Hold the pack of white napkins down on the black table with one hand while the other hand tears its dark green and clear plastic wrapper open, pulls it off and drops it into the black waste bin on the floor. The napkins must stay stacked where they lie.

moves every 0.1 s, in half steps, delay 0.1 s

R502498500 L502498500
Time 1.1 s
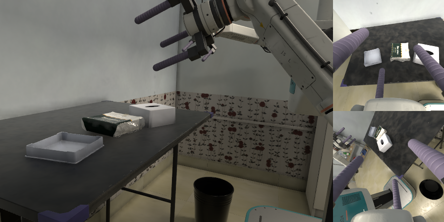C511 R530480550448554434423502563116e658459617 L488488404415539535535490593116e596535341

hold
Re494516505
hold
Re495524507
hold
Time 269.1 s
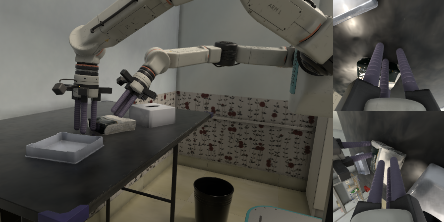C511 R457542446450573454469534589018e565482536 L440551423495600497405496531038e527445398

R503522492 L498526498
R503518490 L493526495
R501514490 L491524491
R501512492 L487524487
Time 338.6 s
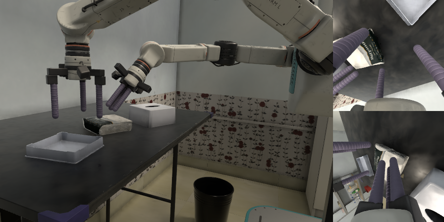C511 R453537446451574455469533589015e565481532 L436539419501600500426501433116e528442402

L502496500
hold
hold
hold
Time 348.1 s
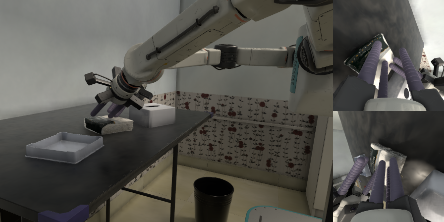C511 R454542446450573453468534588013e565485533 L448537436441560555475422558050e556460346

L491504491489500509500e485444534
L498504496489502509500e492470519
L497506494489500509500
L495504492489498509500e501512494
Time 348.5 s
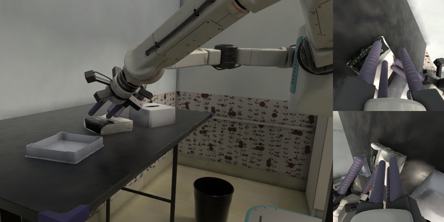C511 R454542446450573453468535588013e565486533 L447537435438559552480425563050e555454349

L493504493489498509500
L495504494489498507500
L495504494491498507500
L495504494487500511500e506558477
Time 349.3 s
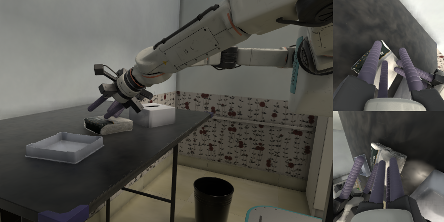C511 R454542446449573453468534588013e565486533 L446536435427555540494437577050e557470343

L493502495470498525500
L494502497473498527500
L494500497473498527500
L496502496472498525500
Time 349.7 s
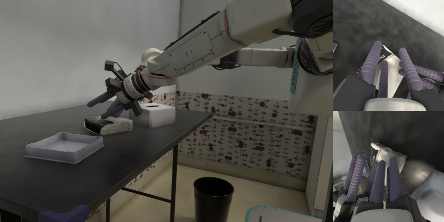C511 R454542446450573453468534588013e565486533 L445535434417547529504454589050e554470344

L494502497472498525500
L494502497478500520500
L496502496489500511500
hold
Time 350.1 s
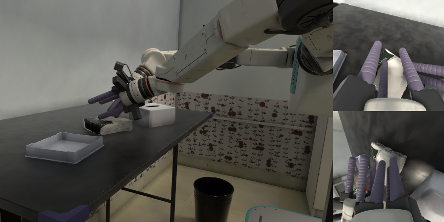C511 R454542446450573453468535588013e565486533 L445534435410538521510470595050e551469347

hold
hold
hold
hold
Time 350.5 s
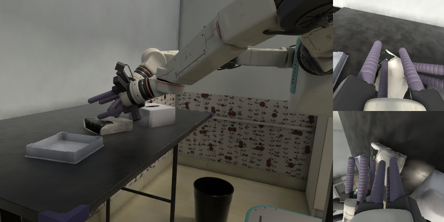C511 R454542446450573453468534588013e565486533 L444534434410537521510471595050e551469347

hold
L499490486507498491500e520520480
L502476476514498480500e540548462
L508476477520502478500e548568459
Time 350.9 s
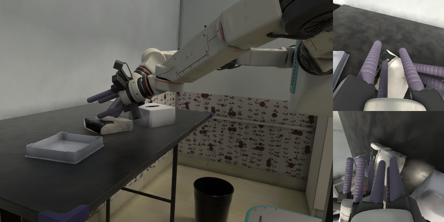C511 R454542446450573453468535588014e565485533 L444532432412543522507465593050e556474342

L514486482520506480530e548582463
L518492484520508480500
L522494484520508480500
L528496483520508480500e543570486
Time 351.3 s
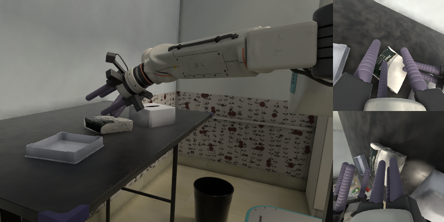C511 R454542446450573454468534588014e565485533 L448529428421551534505450586081e567493336

L535500484520510478520e539556490
L543502486516508484500e543554492
L551506485
L565512485502504500500
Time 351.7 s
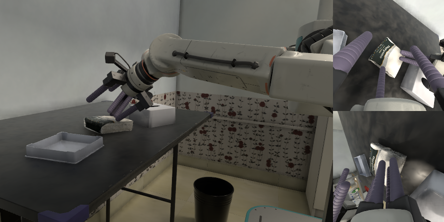C511 R454542446450573453468534588014e565485533 L458530424429555544503440580101e577507334

L577518488
L589526489500502502500
L596528490498502504500
L568520493
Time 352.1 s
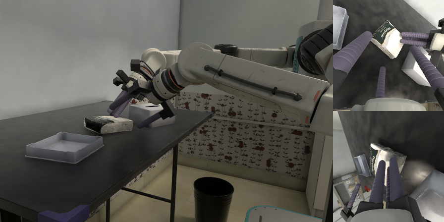C511 R454542446450573453468534588014e565485533 L477534421429553545506440580101e598521334

L526508499
hold
hold
hold
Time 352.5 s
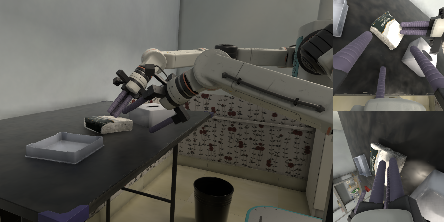C511 R454542446450573453468534588014e565486533 L480535421429553545506440580101e601522334

hold
L500502500
hold
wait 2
L498500500470522519460
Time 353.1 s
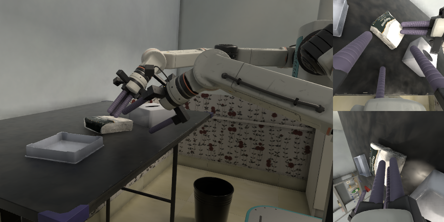C511 R454542446450573454468534588014e565486533 L480536421429553545506440580101e601522334

L498500500440546540460
L500502502428552546460
L502500502430552545460
L500498502430552545470
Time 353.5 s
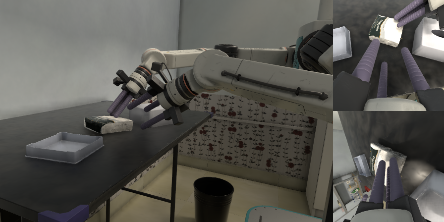C511 R454542446450573453468534588014e565486533 L480536421428553545550493587060e601511330

L500500500432550543500
L500500500432550543500
L500500502432550543500
L500500502432550543500
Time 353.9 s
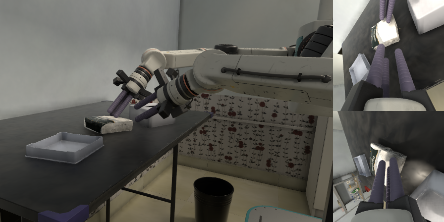C511 R454542446450573453468534588014e565486533 L480536421428553546570551550030e599501328

L500500500432552543500
L500498500432550543500
L500498500434550543500
L498500502438546541500
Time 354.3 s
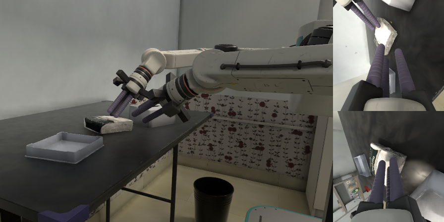C511 R454542446450573453468534588014e565486533 L480536421429552546554583489030e598493327

L483506506459526528500
L465510510485502512500
L455510511498490504500
L455510511498488504500
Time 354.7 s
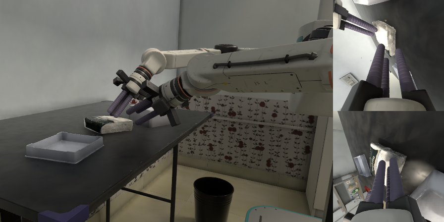C511 R454542446450573454468534588014e565486533 L473538423425551543541586469030e590492328

L457510510498488504500
L459510508500490504500
L473506507500494502500
hold
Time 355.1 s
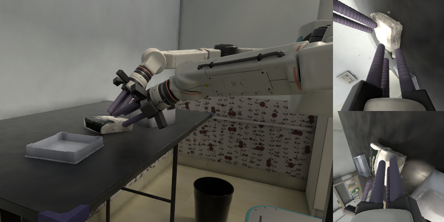C511 R454542446450573453468534588014e565485533 L465540425422550537541587471030e580492330

hold
hold
L508498495509496493500
L515498488520492484500
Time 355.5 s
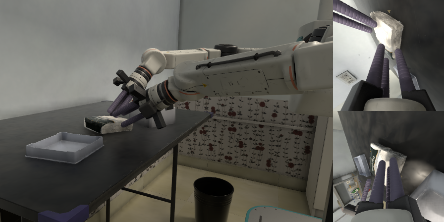C511 R454542446450573453468534588014e565485533 L465540424422550537543586474030e581492330

L515498490524492479500
L512500495524492479520
R506530499 L506502499522492480500
R506532499 L502502504522492480500
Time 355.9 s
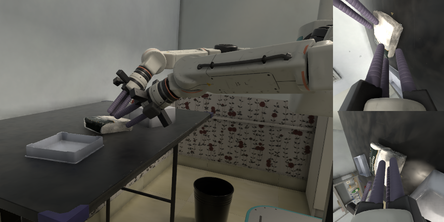C511 R454542446450573453468534588013e565485533 L468540423428555542557582493051e584493329

L503506508524492479500
L505510510524492479500
L505512512522492480500
L505512512522492480500
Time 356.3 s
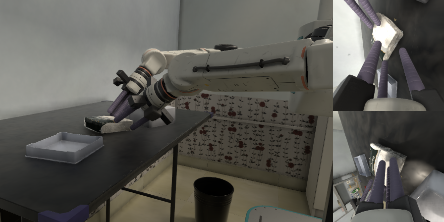C511 R454542446450573453468535588013e565486533 L469542425434558548569571511050e583493329

L505512512524492479500
R506532497 L505512512524492479500
L505510510522492480500
L503508508522492480500
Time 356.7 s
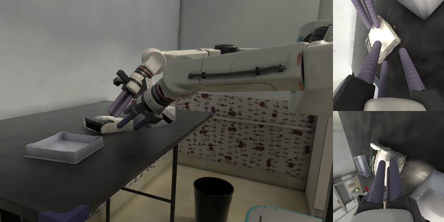C511 R454542446450573453468535588013e565486533 L470544427439559554578556527050e582493330

L499508508522492480500
L495508509522492482500
L491508511513498489500
L487506513504506498500
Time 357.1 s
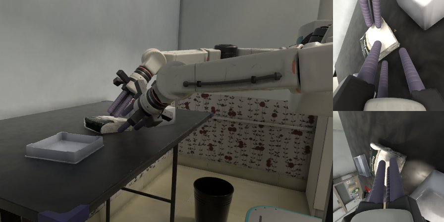C511 R454542446449573453468535588013e565486533 L469546429444558560583541538050e580492330

L487504515500508500500
L489502513500506500500
L491500511
L493500511
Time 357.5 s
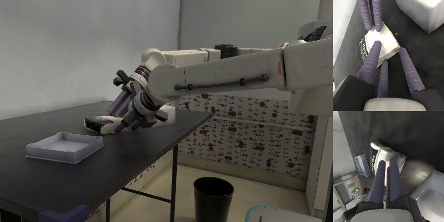C511 R454542446449573453468534588013e565486533 L467547431447558562585541534051e576491332

L493500513
L493498515
L495498513
hold
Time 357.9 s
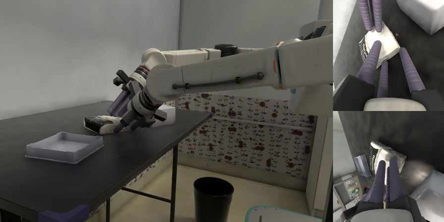C511 R454542446449573454468534588013e565486533 L466547432447558562585541535051e574491332

hold
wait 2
L495498511497500506500
L495496511493498511500
L495496513489498513500
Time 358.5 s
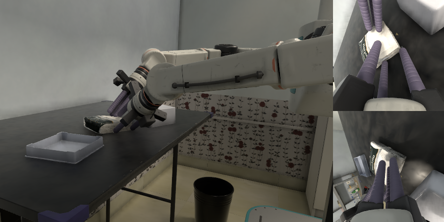C511 R454542446449573454468534588013e565486533 L466547432445559560583543534051e574491332

L495494513487500515500
L495494513489500515500
L493494513489500515497
L493494513487500515496
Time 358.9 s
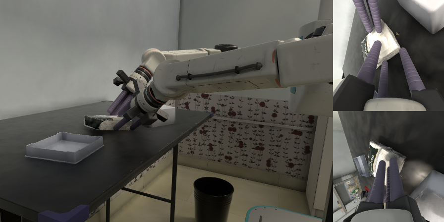C511 R454542446449573454468534589013e565486533 L466546432439559553579554531051e574491332

L493494513486500516508
L493494513486500516490
L493494513486500516505
L491494513487498513500
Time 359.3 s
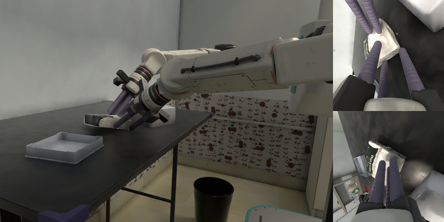C511 R454542446449573454469534589013e565486533 L466545433433559545573564525042e573490333

L491490511489498511509
L491490511495500509500
L493498509501500506497
R509532493 L493498509
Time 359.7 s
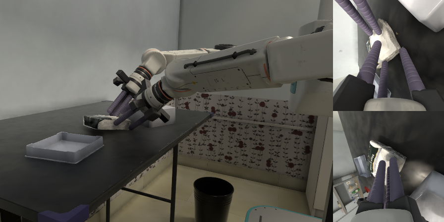C511 R454542446449573454469534589013e565486533 L465544433430559540570569521049e571490334

hold
hold
L497496510502512502505
L501494510504520502509
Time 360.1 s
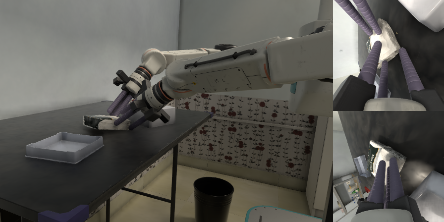C511 R454542446449573454469534589013e565486533 L466545433431559542570569519049e572490333

L503494510504522502500
L507496511502522502503
L507496511498518504500
L505496512495512507500
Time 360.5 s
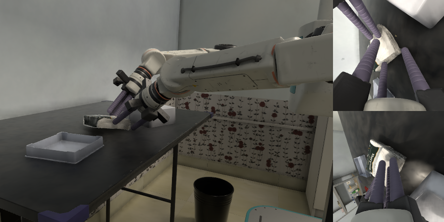C511 R454542446449573454469534589013e565486533 L467543434436558551571569510060e574491332

L501498510496508504500
L501498510
hold
hold
hold
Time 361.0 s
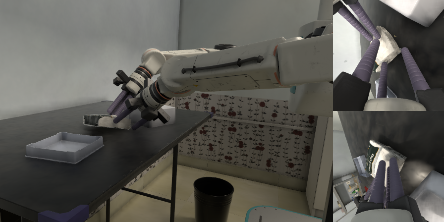C511 R454542446449573454469534589013e565485533 L467543434436558551570571508060e575491332

L501498510508508499500
L501496508516512496500
L501492508519512494500
L501490508525510491500
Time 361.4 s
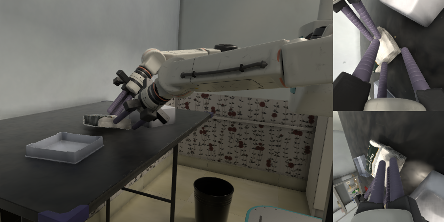C511 R454542446449573454469534589013e565485533 L467542434440555559573568511060e577491331

L499488508529506489494e506514499
L495492509521498492500
L493496509510492499490
L495500511502488502500
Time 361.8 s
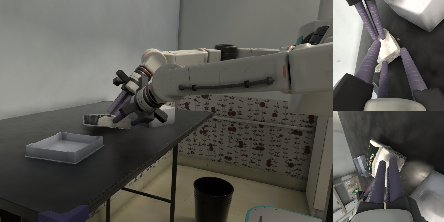C511 R454542446449573454469534589013e565485533 L466541433441549564576561522051e578493331

L495500513498488504500
L495500511498488504500
L495498511
L497498510500500502500
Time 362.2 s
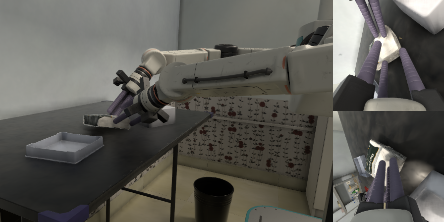C511 R454542446449573454469534589013e565486533 L466541433435549558573563528051e578493331

L495502511490498503497
L495506511480494504508
L495506511474492505510
L493506509472490505500
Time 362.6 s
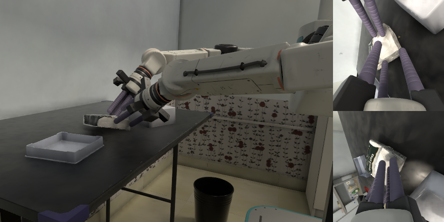C511 R454542446449573454469534589013e565486533 L466542434432556548571567523055e575492332

L491506509472490503495
L495506507472490503500
L497502506478492502500
L499500506490498501497
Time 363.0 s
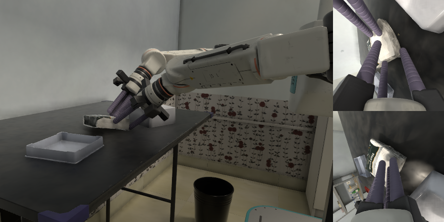C511 R454542446449573454469534589013e565486533 L465544434428562530568571516052e566488336

hold
hold
R500500500500500500500 L500500500500500500500
hold
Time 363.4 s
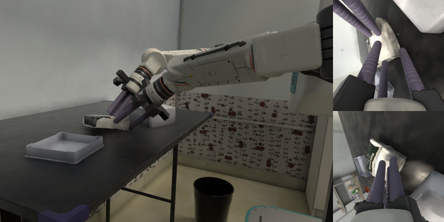C511 R454542447449572454469535589014e565485534 L465544434428563529569571515049e566488336

hold
hold
hold
R504512500 L505496506508512503503
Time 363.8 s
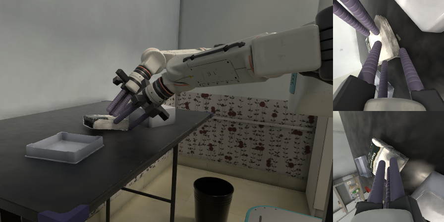C511 R453542447449572454469535589014e565485534 L465544434428563529569571515049e566488336

R504520500 L507494507517522506510
R506524497 L507492505517524504500
R506528499 L507494507514522501500
R504528500 L507498507512520499500
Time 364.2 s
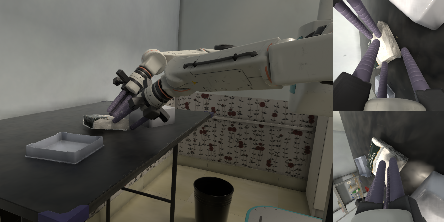C511 R453542447448572453468535588014e565486534 L466543434433558546570571512059e573491333

L507498505510520499504
L507498505508522499500
L507496505506522497500
L505496508504518498500
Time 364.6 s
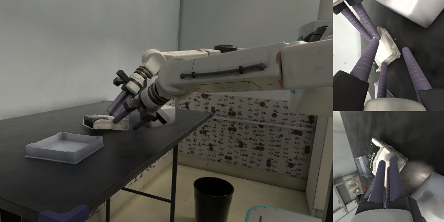C511 R453542447448571453468535588014e565486534 L468543434441556559572569506064e576492332

L503498508
hold
hold
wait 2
L500504504503510494487
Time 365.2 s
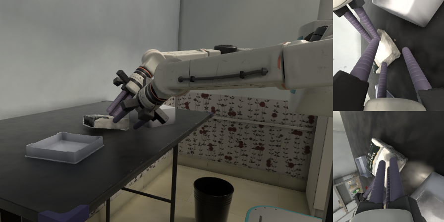C511 R453542447448571453468535588014e565486534 L468542434443556561572569505064e576492332

L500506500507516489500e490506505
L500504500509518487500
L502502502509520485500
L502504502508520483488
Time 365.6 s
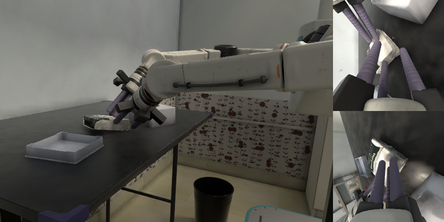C511 R453542447448571453468535588014e565486534 L468543433453557568578563501051e575493332

L498506504510514483500
L499508506510506481500
L499508506508504481500
R504528498 L497506508508504483490
